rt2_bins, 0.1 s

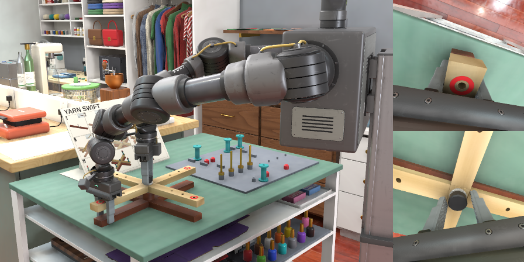R 607 -10 93, 0 0 -100, 25 -97 0, 43. L 654 164 18, 0 0 -100, 96 -27 0, 36. Base. Camera -133 1239 600, 40 -88 -24, -91 -41 -1

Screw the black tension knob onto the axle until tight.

0 128 128 128 128 128 170 156 128 128 128 128 128 128 195 128 128 128
